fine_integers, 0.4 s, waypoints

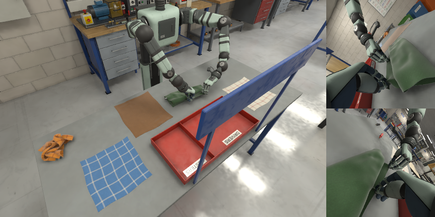R 513 -109 27, 0 -1 -100, 24 97 -1, 0, tips 12 42 104, 15 51 106, 3 34 103, -11 38 102. L 536 15 37, 5 -31 -95, -15 94 -31, 0, tips 13 -35 105, 16 -46 106, 2 -39 106, -10 -39 103. Base. Camera 1077 -709 770, -57 40 -72, 59 81 -1
51255,-10942,2736,3757,31163,-122,0,1216,4238,10368,1521,5120,10638,344,3439,10339,-1082,3792,10205,53616,1494,3713,-2480,30656,-4931,0,1260,-3529,10475,1613,-4568,10575,201,-3854,10590,-1044,-3870,10252,0,0,0

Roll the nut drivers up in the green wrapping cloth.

51514,-11004,4283,3762,31177,-135,0,1611,6764,9009,1648,3120,9842,406,3045,10048,-1081,3785,10204,53476,1596,4962,-2484,30657,-4936,59,1607,-6357,8950,1664,-2814,9797,492,-3011,10090,-1045,-3868,10254,-2,2,0
